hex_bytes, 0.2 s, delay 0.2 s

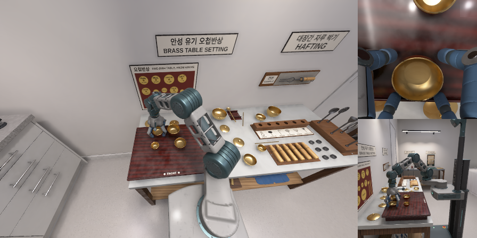R -152 690 538, 0 100 0, -79 0 62, 91, tips 0 -55 158, 56 0 158, 0 55 157, -56 0 157. Base. Camera 782, 0 72 69, 100 0 0

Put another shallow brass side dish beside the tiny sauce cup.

79F7106438008008006A68007E67FF81B8007FF80080F80D7EE80080D800800800
